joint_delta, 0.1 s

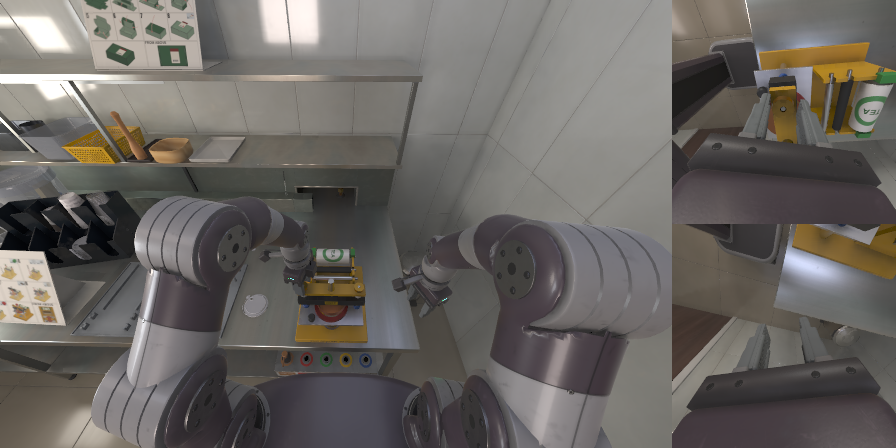R joints 8 -7 30 121 0 37 57, 317 -227 292, -1 0 -100, 91 41 -1, 43. L joints -15 6 28 107 0 39 -91, 383 101 279, 0 0 -100, 96 -28 0, 38. Torso joints 850. Base. Camera 24 0 880, 72 0 -69, 0 -100 0

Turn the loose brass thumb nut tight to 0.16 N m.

L499501501500498499788500
